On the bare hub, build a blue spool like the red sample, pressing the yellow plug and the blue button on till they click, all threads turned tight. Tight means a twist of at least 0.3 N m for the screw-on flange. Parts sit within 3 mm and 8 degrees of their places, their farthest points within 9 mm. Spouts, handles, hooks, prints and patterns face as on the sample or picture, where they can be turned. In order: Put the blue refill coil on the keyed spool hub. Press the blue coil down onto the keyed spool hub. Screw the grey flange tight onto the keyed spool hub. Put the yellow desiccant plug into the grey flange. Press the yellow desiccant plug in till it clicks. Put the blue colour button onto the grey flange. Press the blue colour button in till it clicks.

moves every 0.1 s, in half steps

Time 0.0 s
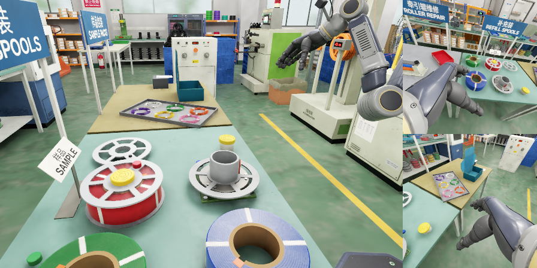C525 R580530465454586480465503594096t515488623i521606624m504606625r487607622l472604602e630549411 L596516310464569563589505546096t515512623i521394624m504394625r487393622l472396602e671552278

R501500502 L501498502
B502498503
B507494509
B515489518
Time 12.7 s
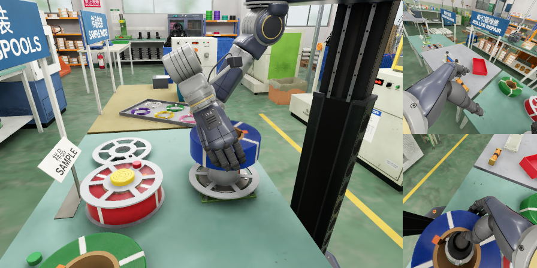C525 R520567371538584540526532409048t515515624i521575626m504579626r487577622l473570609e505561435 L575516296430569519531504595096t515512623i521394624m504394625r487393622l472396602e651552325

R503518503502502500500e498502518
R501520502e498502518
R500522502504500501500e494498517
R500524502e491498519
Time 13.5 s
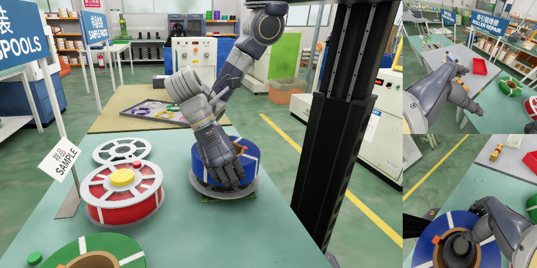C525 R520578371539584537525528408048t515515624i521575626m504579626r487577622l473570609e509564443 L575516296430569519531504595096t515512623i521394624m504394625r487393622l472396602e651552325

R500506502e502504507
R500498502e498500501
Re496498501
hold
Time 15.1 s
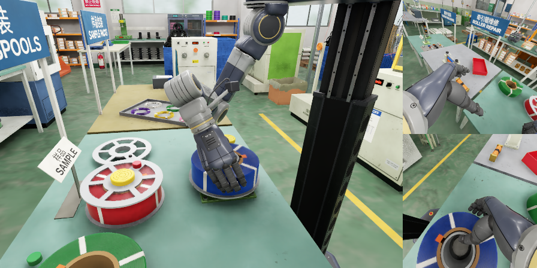C525 R520580371539585535525527407070t516504624i521589626m504589626r487589622l472591609e510564443 L575516296430569519531504595096t515512623i521394624m504394625r487393622l472396602e651552325

R500462502t499501500e473486493
R500454502e460478497
R501458502e461474499
R501474502t500501500e477482501
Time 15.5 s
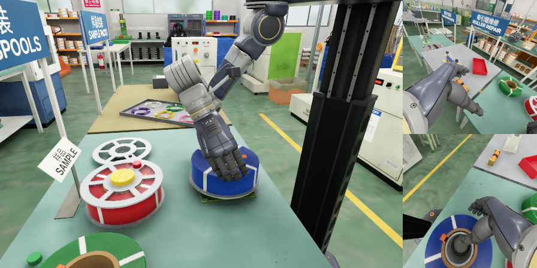C525 R520571371539585535525527407069t515505624i521589626m504589626r487589622l472591609e503560442 L575516296430569519531504595096t515512623i521394624m504394625r487393622l472396602e651552325

hold
hold
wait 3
Rt500498500i500503500m501501499r500498500
Rt500492500i501509500m501506500r501480495l501491502
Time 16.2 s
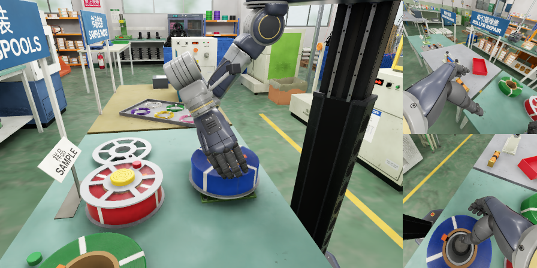C525 R520570371539585535525527407069t515505624i521589626m504589626r487589622l472591609e502559443 L575516296430569519531504595096t515512623i521394624m504394625r487393622l472396602e651552325

Rt500486499i502514499m502512500r502460479l504467498
Rt500485499i502513499m502515500r503456455l507449476
Rm502512500r502473452l505459453
Ri501503499r501491468l502482457
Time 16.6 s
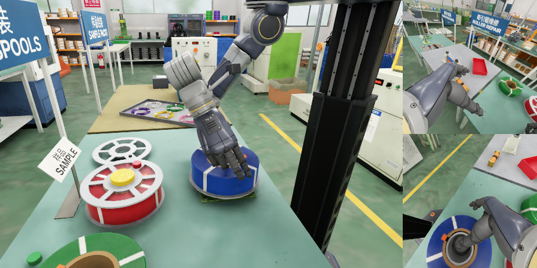C525 R520570371539585535525527407096t515489623i523605625m506604626r490540579l479539586e502559443 L575516296430569519531504595096t515512623i521394624m504394625r487393622l472396602e651552325

Rr500500487l499501477
Rl500503493
Rl500501497
hold
hold
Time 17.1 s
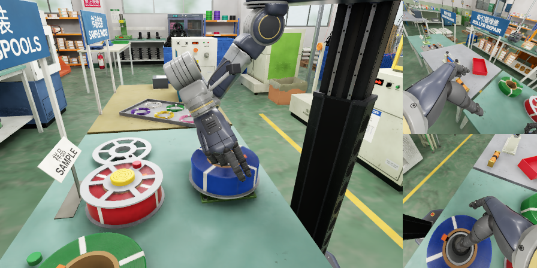C525 R520570371539585535525527407096t515488623i524603625m507606626r490540566l478539560e502559443 L575516296430569519531504595096t515512623i521394624m504394625r487393622l472396602e651552325

Rl501500499
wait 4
R486496515494494501500t500505501i500498500m500496499e490494514
R471496528488486499500m500495499e482486533
R455494541484480498500t500504501e476478548
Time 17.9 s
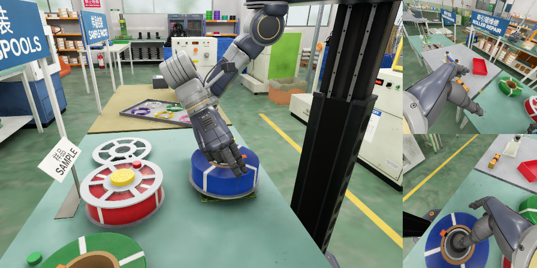C525 R517570374538586533530522407094t515492624i523598627m507603625r490540566l479539560e500558446 L575516296430569519531504595096t515512623i521394624m504394625r487393622l472396602e651552325

R445494551482474498500t500505501m500500501r500500499l500500499e472470555
R439494555480472499500t500500501m500499500e471464559
R439494557480472499500e471460559
R439496557481470502500e473454553
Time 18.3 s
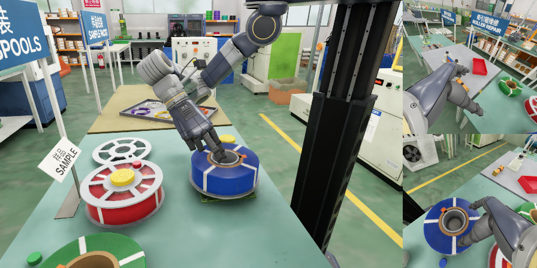C525 R503569385532591527549508413091t515493624i523597627m507601625r490540566l478539559e494551459 L575516296430569519531504595096t515512623i521394624m504394625r487393622l472396602e651552325

R437498555481470502500r500500501e474450549
R437498555481470502500e475448543
R439500557481468502500e474446539
R439500555483468502500e476442533
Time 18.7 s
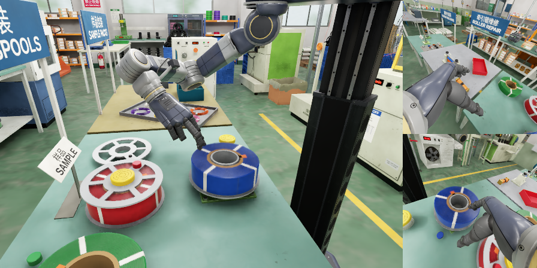C525 R489569397526594520568497427091t515493624i523597627m507601625r490540566l478539559e489539470 L575516296430569519531504595096t515512623i521394624m504394625r487393622l472396602e651552325

R439502555483470504500e477442527
R439504555483468504500e478442522
R439506555485468505500e478442513
R437508555484468506500e477436509
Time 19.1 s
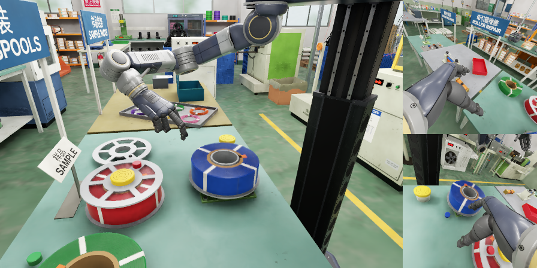C525 R476570407521597514582491443091t515493624i523597627m507601625r490540566l478539559e484526475 L575516296430569519531504595096t515512623i521394624m504394625r487393622l472396602e651552325

R439510555484468506500e478434505
R439514555486468507500e481452493
R439520555486468507500e483464486
R440526553487466509500e484476480
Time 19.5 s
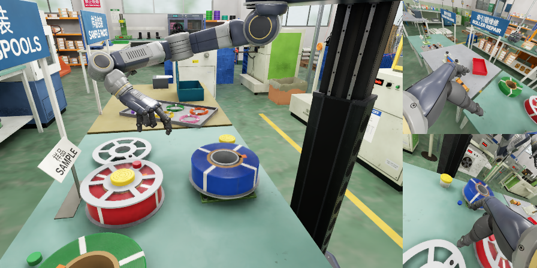C525 R460574420513599506594489468091t515493624i523597627m507601625r490540566l478539559e480515474 L575516296430569519531504595096t515512623i521394624m504394625r487393622l472396602e651552325

R440532553487466509500e486492474
R445546551487470509500e488506472
R452558544490474508500e491514469
R471558528494482507500
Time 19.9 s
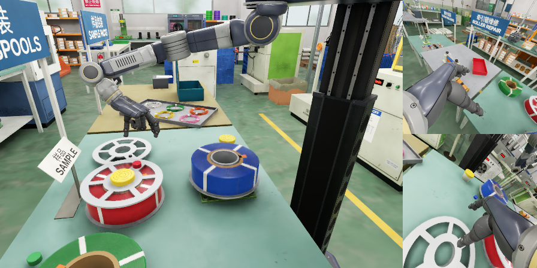C525 R447584431507600499599493491091t515493624i523597627m507601625r490540566l478539559e478515469 L575516296430569519531505595096t515512623i521394624m504394625r487393622l472396602e651552325

R487548513499490504500
R497526505
R502508500
R502500499500500502500
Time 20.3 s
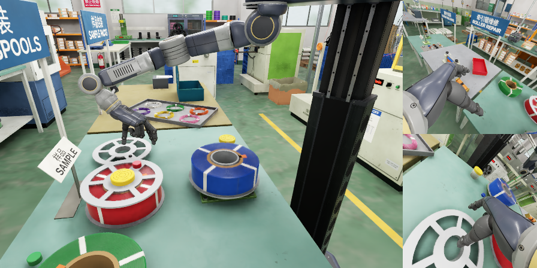C525 R445590433506600498600494496091t515493624i523597627m507601625r490540566l478539559e477518465 L575516296430569519531504595096t515512623i521394624m504394625r487393622l472396602e651552325

hold
R502500500
R502514500
R502530499
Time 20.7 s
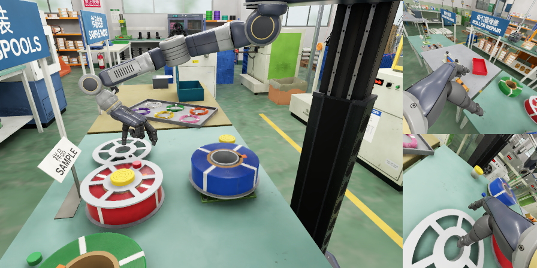C525 R445592433505600498600495496091t515493624i523597627m507601625r490540566l478539559e478519465 L575516296430569519531504595096t515512623i521394624m504394625r487393622l472396602e651552325

R505536497
R505532497
R502516499
R502504500
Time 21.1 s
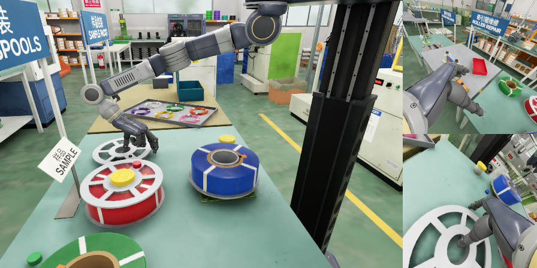C525 R445598432505600498600495496091t515493624i523597627m507601625r490540566l478539559e478522462 L575516296430569519531504595096t515512623i521394624m504394625r487393622l472396602e651552325

hold
Rt500503500i501503498m500495500
Rt500511500i501495498m500487500
Rt500511500
Rt500510499i500496498m500488500
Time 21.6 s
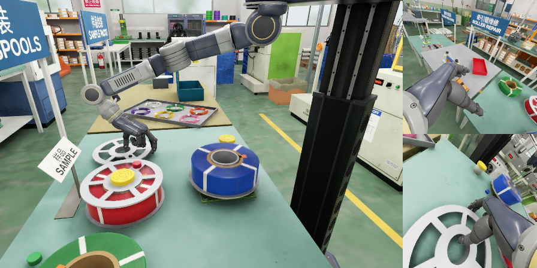C525 R445598432505600498600495496074t515502625i524592626m507590625r490540566l478539559e478523462 L575516296430569519531504595096t515512623i521394624m504394625r487393622l472396602e651552325

Rt500510499i500493499m500498500
Rt500506500i499497500m500497500r500500499
Rt501524499i499489500m500488498r500500497l500500498
Rt502540494i499482500m499478496l501500497
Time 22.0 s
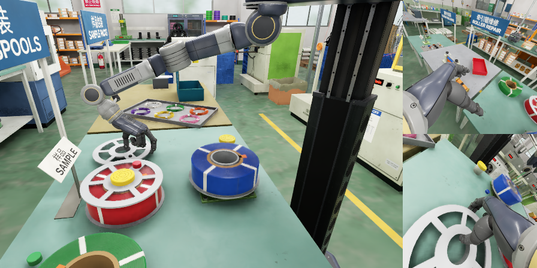C525 R445599432505600498600495496068t515506624i524589625m507589625r490540565l478539559e478523462 L575516296430569519531504595096t515512623i521394624m504394625r487393622l472396602e651552325

Rt503545491i499478499m499475495r500500497
Rt503546488i498476497m499473494r500500497l501501497
Ri498476497
Rt503547488r500500497l500501498
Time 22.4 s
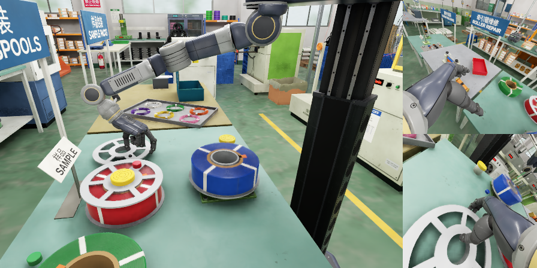C525 R445598432505600498600495496066t515507624i524587625m505587625r490540561l479540555e478522463 L575516296430569519531504595096t515512623i521394624m504394625r487393622l472396602e651552325

Rr500501497l500500498
hold
Rt503546489i498478498m500475495r500501497l500501498
Rt503544490i498479498m500476495l500501498
R504500499t503543491i499480498m500477495r500501498
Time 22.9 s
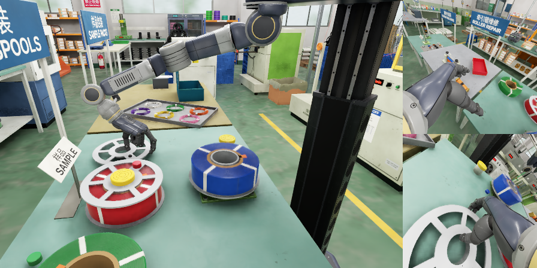C525 R445598432505600498600495496066t515506625i523587625m505587625r490541557l478541552e478522463 L575516296430569519531504595096t515512623i521394624m504394625r487393622l472396602e651552325

Rt503542491l500501499
Rt502541491i499481498r500501499
Rm500478495r500501499
Rt503544490i498479498m500476495
R504486499
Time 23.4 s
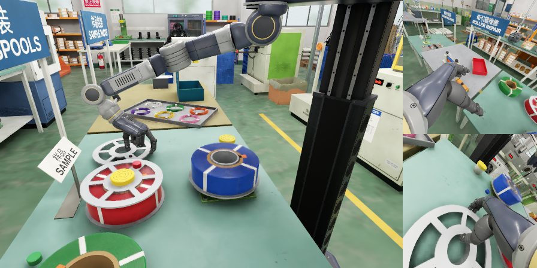C525 R446598432505600498600495496066t515506625i524587625m506587625r490542556l478542551e478523463 L575516296430569519531504595096t515512623i521394624m504394625r487393622l472396602e651552325

R509464498e498478516
R523442491500498500500t502542491i498480498m500477495
R546430480500496500500
R567432471500494500500t502541492i498481499m500478496
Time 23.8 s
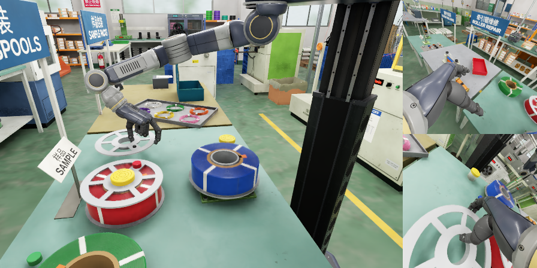C525 R453586428505600498600495498066t515506625i524587625m506587625r490542556l478542551e479517470 L575516296430569519531504595096t515512623i521394624m504394625r487393622l472396602e651552325

R579442463500494500500t503542491i499480498m500477495e514478543
R588454459498492500500t503544490m500476495e507468530
R593464456498492500500e504472519
R595472455500492498500e502486509
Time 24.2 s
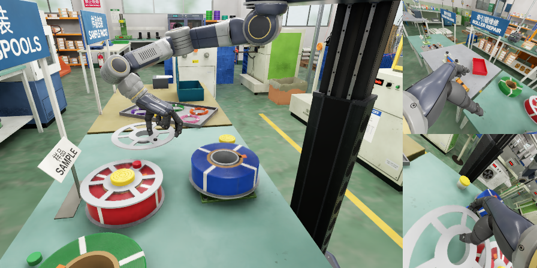C525 R472576419504600499600496504066t515506625i524587625m506587625r490542556l478542551e481512478 L575516296430569519531504595096t515512623i521394624m504394625r487393622l472396602e651552325

R597478455500492498500e500500500
R597482455498492500500t503542491m500477495e498506493
R595486455498492500500t503541491i498481498m500478495e493504486
R595488455500492500500t503540492e489506477
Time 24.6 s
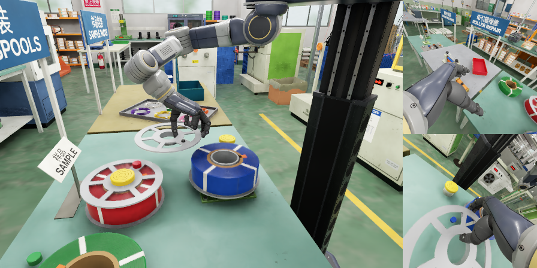C525 R493573410504600499599496510066t515506625i524587625m507587625r490542556l478542551e481512477 L575516296430569519531504595096t515512623i521394624m504394625r487393622l472396602e651552325

R598488453500492500500e486510466
R598492453499492498500t503541491e484510457
R597494455499492498500t503543491i498480498m499477495e487526452
R595496457498492500500
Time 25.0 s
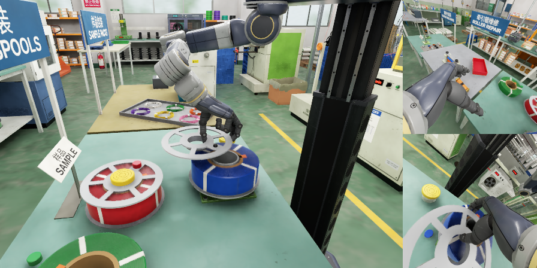C525 R515571399505600500598495517066t515506625i524587625m506587625r490542556l478542551e477515468 L575516296430569519531504595096t515512623i521394624m504394625r487393622l472396602e651552325

R593500456498492500500
R581502464500492500500
R562506474
R539506485498498500500e496504466
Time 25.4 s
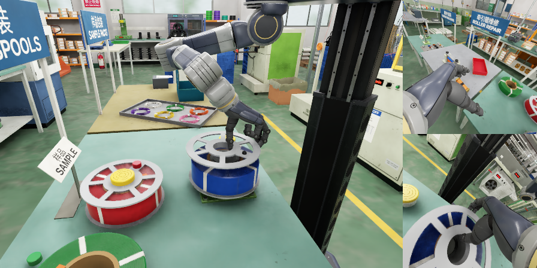C525 R531572392505600500598495521066t515506625i524587625m506587625r490542556l478542551e475520454 L575516296430569519531504595096t515512623i521394624m504394625r487393622l472396602e651552325

R515504495e497498487
Re500500498
hold
hold
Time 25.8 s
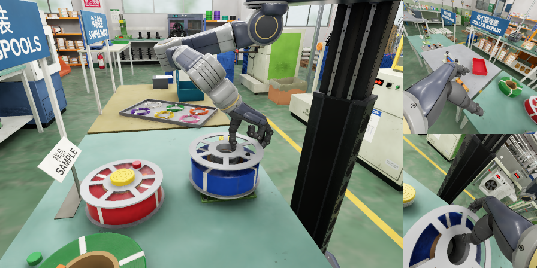C525 R532573392505600499598495521066t515506625i524587625m506587625r490542556l478542551e475520452 L575516296430569519531504595096t515512623i521394624m504394625r487393622l472396602e651552325

hold
hold
R498498501
hold
R500500502
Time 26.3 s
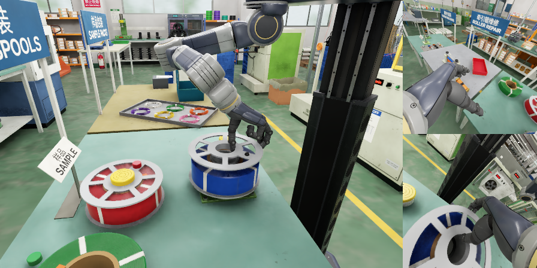C525 R531573391505600499598495521066t515506625i524587625m506587625r490542556l478542551e475520453 L575516296430569519531504595096t515512623i521394624m504394625r487393622l472396602e651552325

hold
hold
hold
Re508524502
Re518548504
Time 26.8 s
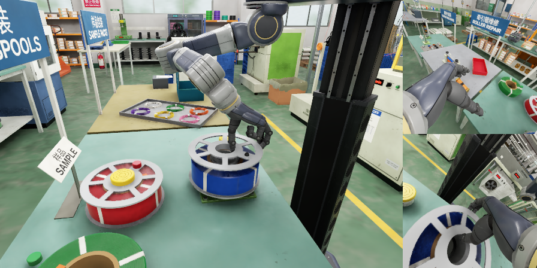C525 R531573391505600499598495521066t515506625i524587625m506587625r490542556l478542551e476522453 L575516296430569519531504595096t515512623i521394624m504394625r487393622l472396602e651552325

Re522556503
Re523552499
R501500502e523548499
R501506502500500502500e516532502
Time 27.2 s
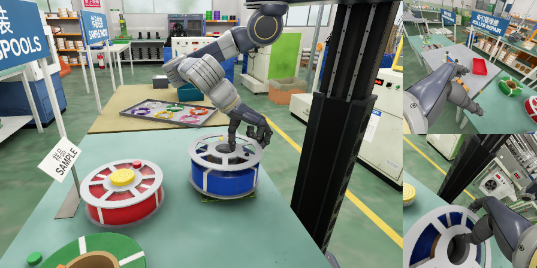C525 R531573391505600499598495521066t515506625i524587625m506587625r490542556l478542551e481534454 L575516296430569519531504595096t515512623i521394624m504394625r487393622l472396602e651552325

R501512502499500504500
R501514504t504544490i498480498
R501514502
R501514502
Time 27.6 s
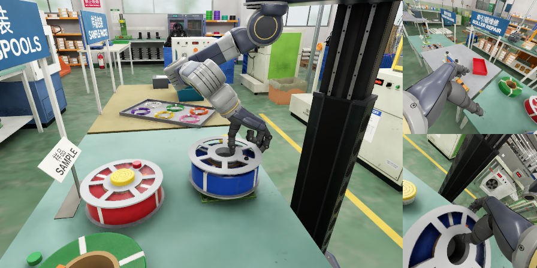C525 R531577392504600499598497521066t515506625i524587625m506587625r490542556l478542551e482536454 L575516296430569519531504595096t515512623i521394624m504394625r487393622l472396602e651552325

R502512500498504501500
R502508492498518500500t503542491
R502502484500532500500
R502502476500550502500e523526524
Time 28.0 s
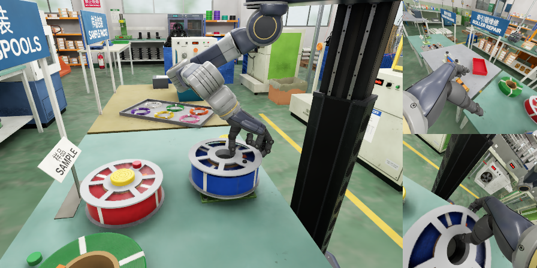C525 R532578389503600498600497504066t515506625i524587625m506587625r490542556l478542551e484538457 L575516296430569519531504595096t515512623i521394624m504394625r487393622l472396602e651552325

R499504469500562502500e531532532
R493502468500566500500e531528534
R489502467500566500500e527522531
R485502470500566500500e529522532
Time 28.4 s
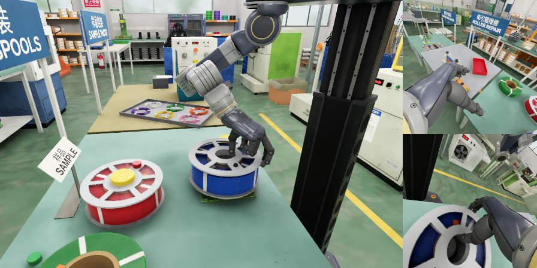C525 R530578381502600497590497456066t515506625i524587625m506587625r490542556l478542551e490544464 L575516296430569519531504595096t515512623i521394624m504394625r487393622l472396602e651552325

R482502471498566500500e532522530
R477502474500566502500
R475502477500566502500
R472502481500566500500
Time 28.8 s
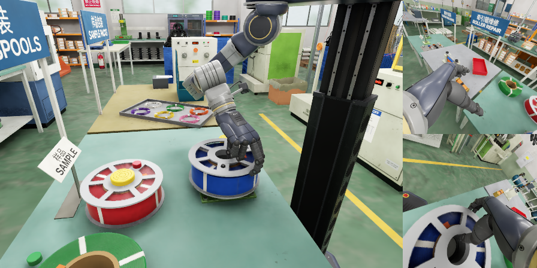C525 R525578375500600496557497418066t515506625i524587625m506587625r490542556l478542551e497549469 L575516296430569519531504595096t515512623i521394624m504394625r487393622l472396602e651552325

R469502484500566500500
R468502488500566502500
R467502492500566502500
R466502498500566500500
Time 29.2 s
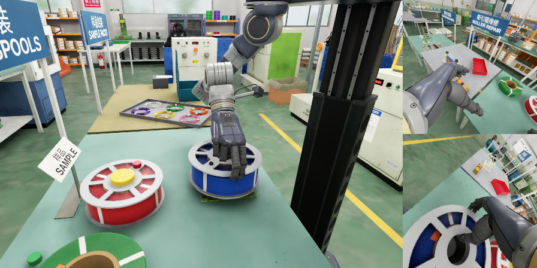C525 R517578373498600496511497401066t515506625i524587625m506587625r490542556l478542551e506555472 L575516296430569519531504595096t515512623i521394624m504394625r487393622l472396602e651552325

R465502502500566500500
R466502506500566500500
R467502511500566500500
R468502515500566500500
